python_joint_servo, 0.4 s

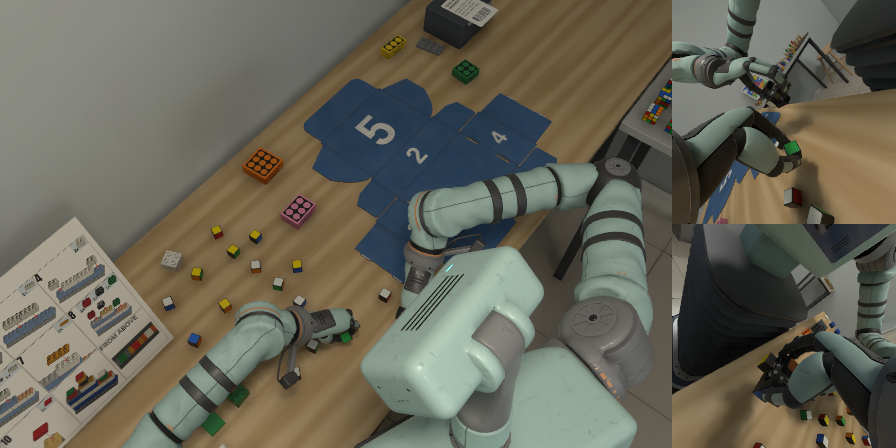R joints 70 64 -60 127 134 -81 -34, 330 -109 98, 0 0 -100, -60 80 0, 50, tips 13 11 104, 21 73 105, 6 73 105. L joints 51 47 -50 122 97 -58 -14, 374 1 59, 3 -30 -95, 10 95 -29, 6, tips 13 -25 104, 13 -51 105, 6 -37 54. Torso joints 184. Base. Camera -49 246 1185, 47 -26 -84, -49 -87 -1
right.servo_j([1.216, 1.119, -1.048, 2.213, 2.334, -1.405, -0.589])
right.gripper.move(0.050)
right.move_thumb(0.013, 0.011, 0.104)
right.move_index(0.021, 0.073, 0.105)
right.move_middle(0.006, 0.073, 0.105)
left.servo_j([0.887, 0.817, -0.878, 2.125, 1.688, -1.018, -0.236])
left.gripper.move(0.006)
left.move_thumb(0.013, -0.025, 0.104)
left.move_index(0.013, -0.051, 0.105)
left.move_middle(0.006, -0.037, 0.054)
torso.move(0.184)
base.move(0.000, 0.000, 0.000)

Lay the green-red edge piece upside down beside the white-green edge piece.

right.servo_j([1.412, 0.905, -1.175, 2.112, 2.184, -1.474, -0.346])
right.gripper.move(0.035)
right.move_thumb(0.018, 0.055, 0.087)
right.move_index(0.018, 0.049, 0.101)
right.move_middle(0.005, 0.049, 0.098)
left.servo_j([0.853, 0.870, -0.866, 2.179, 1.815, -1.096, -0.715])
left.gripper.move(0.000)
left.move_thumb(0.013, -0.036, 0.101)
left.move_index(0.015, -0.040, 0.101)
left.move_middle(0.006, -0.038, 0.053)
